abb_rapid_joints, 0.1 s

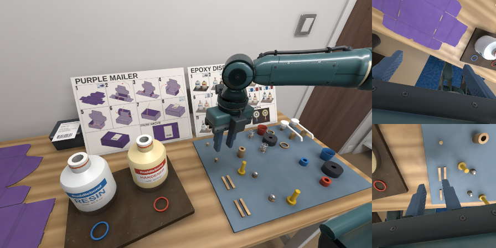R joints 117 56 -114 116 103 -82 51, 406 -240 160, 0 2 -100, 8 -100 -1, 31. L joints -19 131 35 70 125 -110 15, 412 442 423, 0 0 -100, 16 -99 0, 110. Torso joints 346. Base. Head -19 36. Camera 112 -28 489, 76 -26 -59, -32 -95 0
T_ROB_R: MoveAbsJ [117.3,56.4,-113.8,115.7,103.5,-82.5,50.6], vmax, fine, tool0;
T_ROB_R: g_MoveTo 30.6;
T_ROB_L: MoveAbsJ [-19.1,131.1,35.1,70.0,124.9,-110.5,15.4], vmax, fine, tool0;
T_ROB_L: g_MoveTo 110.0;
Set_torso [345.8];
Set_base [0.0,0.0,0.0];
Set_head [-18.8,36.5];

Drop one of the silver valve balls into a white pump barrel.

T_ROB_R: MoveAbsJ [116.4,65.0,-115.7,118.4,98.7,-83.2,46.2], vmax, fine, tool0;
T_ROB_L: MoveAbsJ [-19.0,131.1,35.1,70.1,124.8,-110.5,15.4], vmax, fine, tool0;
Set_head [-18.7,36.4];
